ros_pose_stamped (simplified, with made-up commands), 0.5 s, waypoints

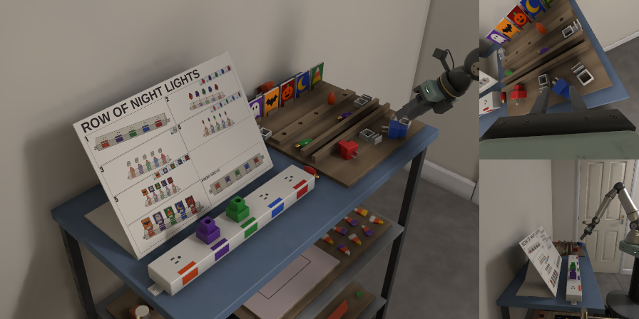R 453 -244 941, 62 -9 -78, -59 -71 -39, 40. Base. Camera 493 1015 1703, 24 -76 -61, -95 -30 0
pose: {position: {x: 0.4528, y: -0.2445, z: 0.9412}, orientation: {x: -0.867, y: 0.373, z: -0.320, w: 0.085}}
gripper: {position: 0.0398}
base: {forward: 0.0000, left: 0.0000, turn_left: 0.000}

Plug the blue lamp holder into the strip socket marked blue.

pose: {position: {x: 0.4406, y: -0.2625, z: 0.9290}, orientation: {x: -0.831, y: 0.129, z: -0.534, w: 0.082}}
